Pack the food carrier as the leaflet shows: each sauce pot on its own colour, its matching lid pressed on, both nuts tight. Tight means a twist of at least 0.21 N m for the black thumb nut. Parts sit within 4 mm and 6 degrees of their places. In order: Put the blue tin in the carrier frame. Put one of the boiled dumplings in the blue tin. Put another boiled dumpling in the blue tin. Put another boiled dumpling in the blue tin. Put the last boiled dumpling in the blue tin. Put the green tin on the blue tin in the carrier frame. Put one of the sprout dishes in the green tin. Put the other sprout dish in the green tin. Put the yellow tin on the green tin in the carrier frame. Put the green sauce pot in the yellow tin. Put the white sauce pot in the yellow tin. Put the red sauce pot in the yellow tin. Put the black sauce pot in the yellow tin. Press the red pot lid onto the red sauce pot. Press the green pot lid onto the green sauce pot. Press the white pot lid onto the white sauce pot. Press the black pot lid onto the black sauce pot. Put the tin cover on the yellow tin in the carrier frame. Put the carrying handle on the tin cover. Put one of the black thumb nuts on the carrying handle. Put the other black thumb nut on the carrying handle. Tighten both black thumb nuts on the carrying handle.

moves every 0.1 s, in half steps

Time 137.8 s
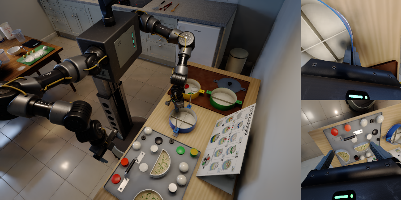C549 R442686338516598515551479583110e374596340 L528746436501600500463500593003e543641484

R506536543513494491500e474568490
R515534548514492489500e486570490
R522532552514488489500e493570488
R529530557514484489500e506570485
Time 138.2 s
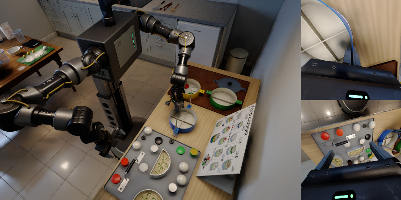C549 R445693348522594525543468584110e371610338 L528746436501600500463500593003e543641484

R535528558512482489500e513568485
R539522557511480491500e525560480
R543516561509476492500e535554479
R543510559507474492500
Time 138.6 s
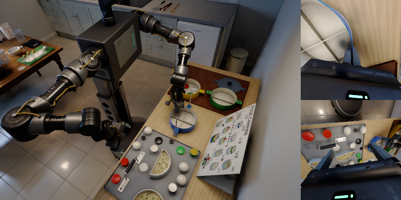C549 R453697359523591535528460587110e375622335 L528746436501600500463500593003e543641484

R544510557504472493500
R543502552500472492500e554530480 Le503500503
R540500547498472493500e559516482 Le501502502
R535496544495470496500e564502481
